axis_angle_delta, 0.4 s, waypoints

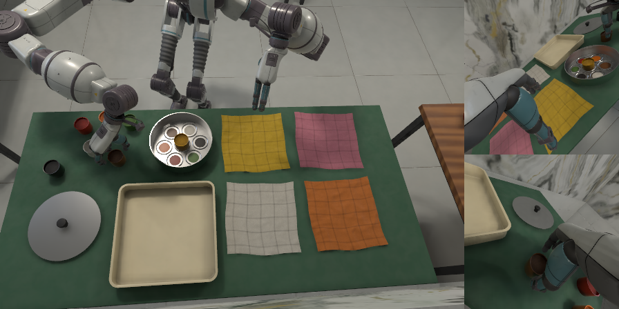R 788 0 858, -1 0 -100, 80 -60 -1, 47, tips 22 12 153, 22 105 155, 9 54 93. L 478 480 1010, 0 0 -100, -100 0 0, 119, tips 21 13 152, 30 -130 154, 6 -130 154. Base. Camera 1148 477 1850, -43 -5 -90, -22 97 5

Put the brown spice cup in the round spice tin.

right position: 0.0 -0.2 -1.6; rotation: 0.34 -0.92 0.19 0.1; gripper: 4.7; thumb: 0.0 -0.1 0.0; index: 0.0 0.0 0.0; middle: 0.0 0.0 0.1
left position: 0.0 0.0 0.0
